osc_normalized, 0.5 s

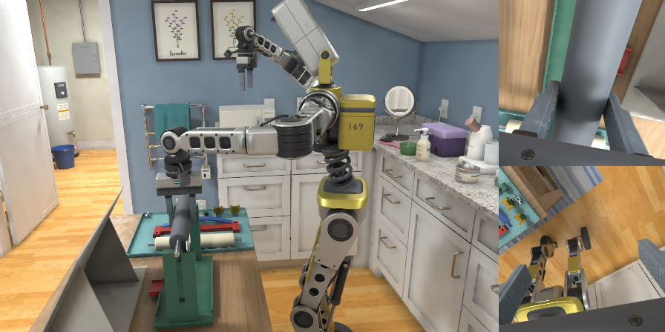R 381 -237 482, 0 0 -100, 0 -100 0, 110. L 358 509 215, 0 0 -100, 94 34 0, 44. Base. Camera -62 1388 635, 25 -93 -28, -97 -25 -2

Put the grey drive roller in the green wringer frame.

[0.000, 0.000, 0.000, 0.000, 0.000, 0.000, -1.00, 0.000, 0.000, -0.106, 0.000, 0.000, 0.000, 0.38, 0.000, 0.000, 0.000]
